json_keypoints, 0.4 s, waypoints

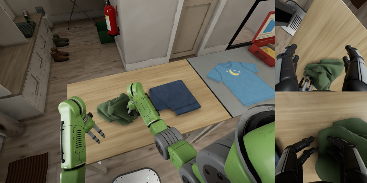R 510 -108 844, 1 0 -100, 0 100 0, 33, tips 18 -26 146, 18 23 146, -18 23 146, -18 -24 146. L 406 165 951, 0 0 -100, 77 64 0, 126, tips 18 74 147, 18 -74 147, -18 -74 147, -18 74 147. Base. Camera 104 -18 1650, 57 -15 -81, -25 -97 0
{"right": {"points": [508.6, -108.7, 964.1, 509.8, -134.8, 843.9, 509.8, -81.4, 844.2], "thumb": [18.4, -26.0, 146.5], "index": [18.4, 23.3, 146.3], "middle": [-18.4, 23.1, 146.0], "ring": [-18.4, -24.0, 146.3]}, "left": {"points": [405.3, 165.0, 1071.1, 461.6, 211.6, 951.1, 349.4, 118.0, 951.0], "thumb": [18.4, 74.0, 146.6], "index": [18.4, -74.1, 146.5], "middle": [-18.4, -74.1, 146.5], "ring": [-18.4, 74.1, 146.5]}, "base": [0.0, 0.0, 0.000]}

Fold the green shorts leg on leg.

{"right": {"points": [509.3, -108.4, 961.7, 510.2, -130.1, 841.7, 510.3, -85.7, 841.8], "thumb": [18.4, -20.3, 146.1], "index": [18.4, 16.9, 145.2], "middle": [-18.4, 18.7, 145.2], "ring": [-18.4, -17.0, 145.2]}, "left": {"points": [405.4, 165.1, 1070.9, 461.7, 211.7, 950.9, 349.5, 118.1, 950.9]}, "base": [0.1, 0.0, 0.000]}
